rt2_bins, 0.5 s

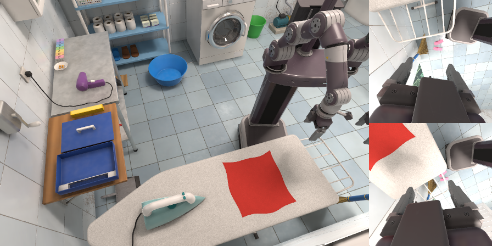R 468 -96 268, 0 0 -100, -100 5 -1, 88. L 474 139 265, 0 0 -100, -100 3 0, 88. Base. Camera 1035 -625 1118, -56 -5 -82, -5 100 -2

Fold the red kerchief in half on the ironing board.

0 129 129 128 128 128 128 16 128 129 128 128 128 128 16 134 105 132
